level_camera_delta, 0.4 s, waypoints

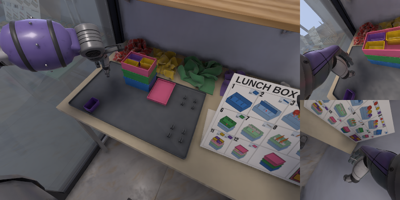R 327 286 -8, -9 55 -83, 68 64 36, 46, tips 15 16 124, 21 78 125, 4 78 125, -12 79 122. L -184 420 455, 1 100 -4, 32 -4 -95, 18, tips 15 -30 125, 24 -64 125, 7 -64 125, -10 -40 66. Base. Head 24 54. Camera 567, 0 81 59, 100 0 0

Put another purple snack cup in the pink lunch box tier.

R500500500500500500499t500500501i500500500m500500500r500500500 L441537455498450498501t500500500i500500500m500500500r500500500 B500500500 E500500
